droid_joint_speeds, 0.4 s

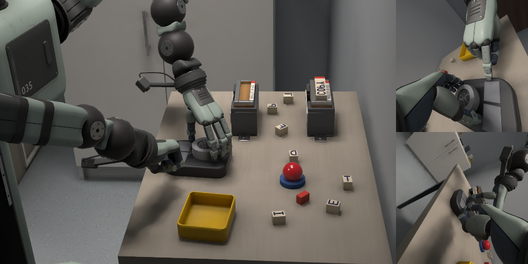R joints 118 44 48 122 12 -4 -105, 431 -54 26, 24 16 -96, 3 98 17, 0, tips 28 65 80, 24 92 102, 5 34 53, -9 32 50. L joints 132 22 45 123 30 13 -29, 459 50 45, -1 0 -100, -84 54 1, 70, tips 13 2 105, 18 -80 105, 3 -81 105, -11 -81 102. Torso joints 612. Base. Camera 895 -973 716, -35 79 -50, 93 37 -6

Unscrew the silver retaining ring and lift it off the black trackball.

[0.00, 0.00, 0.00, 0.00, 0.00, 0.00, 0.00, 1.00, 0.000, 0.000, 0.000, 0.000, 0.000, 0.000, 0.000, 0.000, 0.000, 0.000, 0.000, 0.000, -0.16, 0.18, -0.21, -0.54, -0.69, -1.32, -1.93, 0.13, 0.000, 0.000, 0.000, 0.000, 0.000, 0.000, 0.000, 0.000, 0.000, 0.000, 0.000, 0.000, 0.000, 0.000, 0.000, 0.000]
